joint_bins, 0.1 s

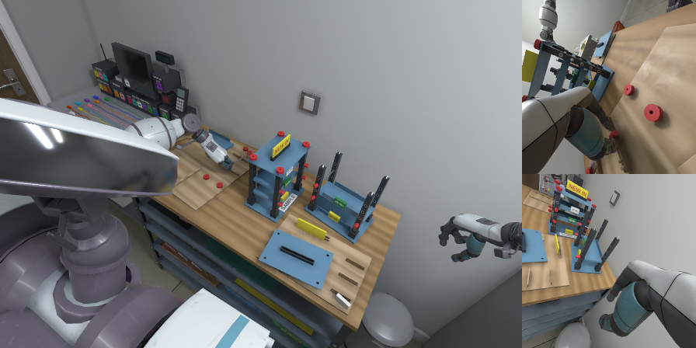R joints 123 75 -115 83 122 -51 -47, 710 -553 205, 1 1 -100, 74 67 1, 16, tips 22 32 153, 23 84 155, 9 54 92. L joints 69 51 -54 76 106 -61 -106, 800 331 47, 48 -10 -87, 21 98 0, 10, tips 21 -37 153, 23 -80 155, 9 -54 93. Torso joints 513. Base. Camera 16 -265 890, 66 34 -67, 50 -86 5

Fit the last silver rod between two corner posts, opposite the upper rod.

128 128 128 128 128 128 128 35 128 128 128 128 128 128 128 128 128 128 127 128 127 128 128 127 21 128 128 128 128 128 128 128 128 128 128 128 128 128
